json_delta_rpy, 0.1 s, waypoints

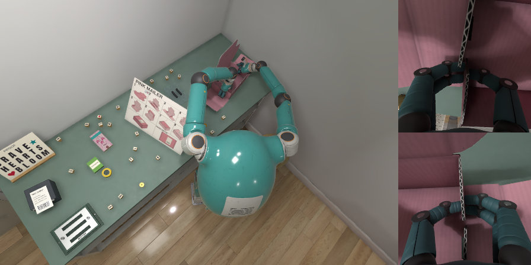R 768 -124 819, 45 54 -71, 77 -64 0, 0, tips 0 -9 128, 12 6 128, -12 6 132. L 551 -21 815, 0 0 -100, 79 -61 0, 0, tips 0 9 128, 12 -5 131, -12 -7 129. Base. Camera -311 359 2133, 40 -14 -91, -5 -99 12

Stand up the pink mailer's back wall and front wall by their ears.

{"right": {"position": {"x": -0.8, "y": 1.4, "z": -14.7}, "rotation": {"roll": 0.6, "pitch": 0.1, "yaw": 0.6}, "thumb": {"thumb_x": 0.0, "thumb_y": 15.0, "thumb_z": -11.0}, "index": {"index_x": 0.0, "index_y": -14.0, "index_z": -7.0}, "middle": {"middle_x": 0.0, "middle_y": -14.0, "middle_z": -11.0}}, "left": {"position": {"x": -2.0, "y": -5.5, "z": -5.1}, "rotation": {"roll": 0.1, "pitch": 0.0, "yaw": -0.1}, "thumb": {"thumb_x": 0.0, "thumb_y": -15.9, "thumb_z": -11.4}, "index": {"index_x": 0.0, "index_y": 12.4, "index_z": -9.3}, "middle": {"middle_x": 0.0, "middle_y": 14.4, "middle_z": -7.1}}, "base": {"forward": -0.3, "left": 0.4, "turn_left": 0.0}}
